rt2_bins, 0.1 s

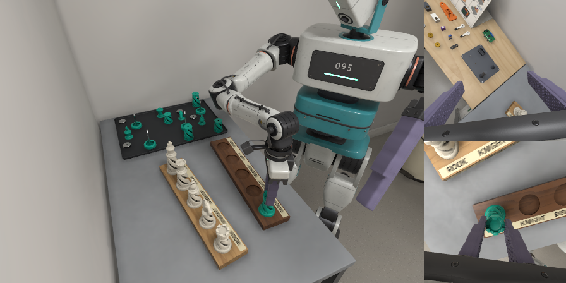R 492 -60 893, 1 0 -100, -87 -49 -1, 36. L 701 186 1221, 55 -14 -82, 38 -84 40, 128. Camera 1008 80 1506, -65 -44 -62, -55 84 -1

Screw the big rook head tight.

0 128 128 128 129 129 86 254 128 128 128 128 128 128 0
